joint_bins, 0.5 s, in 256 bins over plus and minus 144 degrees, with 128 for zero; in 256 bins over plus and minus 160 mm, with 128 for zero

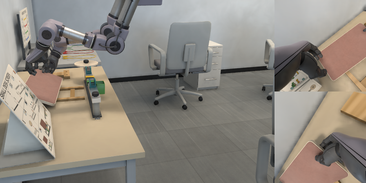R joints 18 3 67 40 -59 66, 580 -162 844, 19 92 -34, 52 -38 -76, 12, tips 17 35 124, 22 63 126, 5 61 124, -12 43 56, -28 40 51. L joints 16 -8 96 7 -84 -3, 535 168 945, -16 -19 -97, -98 16 13, 42, tips 15 -18 124, 23 -75 125, 5 -76 125, -11 -40 66, -27 -38 59. Torso joints 567. Base. Camera 269 1617 1336, -14 -93 -34, -99 15 -1

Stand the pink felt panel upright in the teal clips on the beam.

121 130 136 143 138 110 0 127 129 129 128 128 128 128 129 129 128 128 128 128 128 128 147 126 98 116 121 139 114 128 128 128 128 128 128 128 128 128 128 128 128 128 128 128 128 128 128 128
